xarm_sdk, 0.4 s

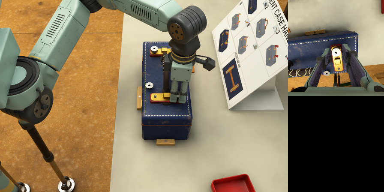R 659 15 964, 0 0 -100, -22 -98 0, 33. Base. Camera 521 -524 1639, 4 62 -78, 100 -8 -1
arm.set_servo_cartesian([659.0, 15.4, 964.5, -179.9, 0.0, -12.5])
arm.set_gripper_position(232)
base.move(0.0, 0.0, 0.0)

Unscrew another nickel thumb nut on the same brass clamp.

arm.set_servo_cartesian([659.0, 15.3, 964.5, -179.9, 0.0, -12.6])
arm.set_gripper_position(69)
